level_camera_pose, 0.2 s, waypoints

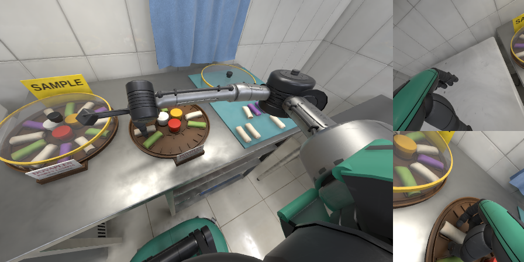R -143 365 287, 0 100 0, -42 0 91, 19, tips 15 24 124, 15 72 125, 7 45 63, -10 42 56, -22 41 51. L -535 88 -80, 0 100 0, 71 0 -71, 96, tips 15 12 123, 21 -106 124, 4 -106 125, -13 -107 122, -28 -104 102. Base. Head -26 38. Camera 386, 8 78 63, 99 -11 0
R464591322500600500458500591019t500500500i500500500m500500500r500500500l500500500 L366522230500600500571500429096t500500500i500500500m500500500r500500500l500500500 B500500500 E500500

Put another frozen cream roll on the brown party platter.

R465587322t501499500i500498500m500499503r500499502l500499502
